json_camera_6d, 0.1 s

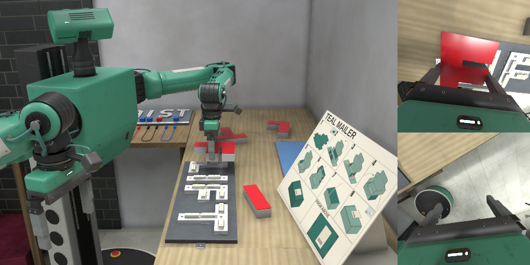R -243 169 701, 4 94 34, -35 33 -87, 110. L 52 62 1353, 5 94 34, -12 34 -93, 102. Base. Camera 606, -4 -94 -34
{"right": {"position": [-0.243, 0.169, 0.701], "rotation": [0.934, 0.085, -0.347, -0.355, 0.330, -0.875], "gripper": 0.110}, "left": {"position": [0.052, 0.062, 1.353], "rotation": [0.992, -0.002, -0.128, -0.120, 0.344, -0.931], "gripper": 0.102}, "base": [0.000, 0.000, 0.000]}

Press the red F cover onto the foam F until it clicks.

{"right": {"position": [-0.243, 0.168, 0.700], "rotation": [0.934, 0.083, -0.347, -0.355, 0.330, -0.875], "gripper": 0.110}, "left": {"position": [0.042, 0.080, 1.301], "rotation": [0.993, -0.004, -0.116, -0.108, 0.342, -0.934], "gripper": 0.092}, "base": [0.000, 0.000, 0.000]}
